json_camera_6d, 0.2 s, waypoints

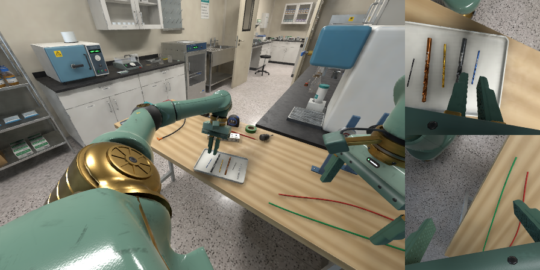R 278 127 295, 0 82 57, -5 -57 82, 110. L 43 69 672, -15 95 28, -90 -25 36, 14. Camera 503, 0 -82 -57
{"right": {"position": [0.278, 0.127, 0.295], "rotation": [-0.999, 0.027, -0.040, -0.048, -0.573, 0.818], "gripper": 0.110}, "left": {"position": [0.043, 0.069, 0.672], "rotation": [-0.413, 0.201, -0.888, -0.898, -0.254, 0.360], "gripper": 0.014}}

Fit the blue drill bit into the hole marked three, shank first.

{"right": {"position": [0.278, 0.128, 0.295], "rotation": [-0.999, 0.027, -0.040, -0.048, -0.574, 0.818], "gripper": 0.110}, "left": {"position": [0.038, 0.075, 0.665], "rotation": [-0.396, 0.107, -0.912, -0.898, -0.254, 0.360], "gripper": 0.014}}
